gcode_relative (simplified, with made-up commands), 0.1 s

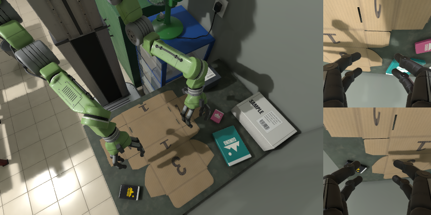R 592 -60 102, 50 10 -86, -5 99 9, 66, tips 18 -41 147, 18 41 147, -18 41 147, -18 -41 147. L 595 273 103, 49 -11 -86, 6 99 -9, 66, tips 18 41 147, 18 -41 147, -18 -41 147, -18 41 147. Base. Camera 726 -10 799, -35 23 -91, 51 86 2

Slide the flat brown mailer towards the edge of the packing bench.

T1 G91 G1 X1.0 Y-0.2 Z-13.4 A0.0 B0.0 C0.0 S66.4
T2 G91 G1 X0.9 Y0.2 Z-13.8 A0.1 B-0.4 C0.0 S66.4
